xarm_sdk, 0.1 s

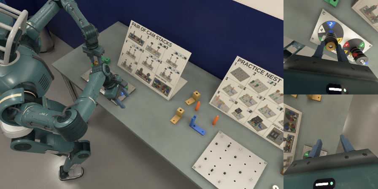R 471 -224 161, 37 -23 -90, -54 -84 -1, 60. L 394 110 130, 0 0 -100, 74 -67 0, 39. Base. Camera 362 -827 1038, 18 56 -81, 95 -32 0
right.set_servo_cartesian([470.7, -224.0, 160.8, -179.6, -26.1, -32.9])
right.set_gripper_position(463)
left.set_servo_cartesian([393.5, 110.5, 129.5, -179.9, -0.2, 48.0])
left.set_gripper_position(300)
base.move(0.0, 0.0, 0.0)

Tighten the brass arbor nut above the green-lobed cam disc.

right.set_servo_cartesian([470.5, -223.9, 160.8, -179.6, -26.1, -32.9])
left.set_servo_cartesian([393.4, 110.5, 129.5, -180.4, -0.3, 75.5])
base.move(0.1, -0.1, 0.0)
